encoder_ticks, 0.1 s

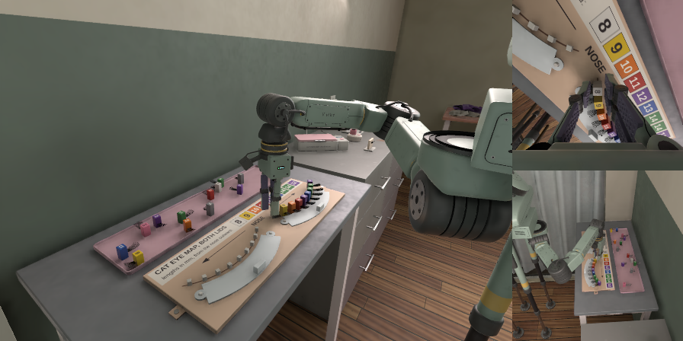R joints 67 97 -75 128 -74 97 5, 588 -12 36, 0 1 -100, 84 -54 -1, 24. Torso joints 556. Base. Camera 243 509 391, 56 -74 -38, -79 -61 1
2812,3157,1194,3504,1201,3150,2107,24,556,0,0,2048

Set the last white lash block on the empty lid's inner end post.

2812,3160,1200,3501,1207,3153,2106,29,556,0,0,2048
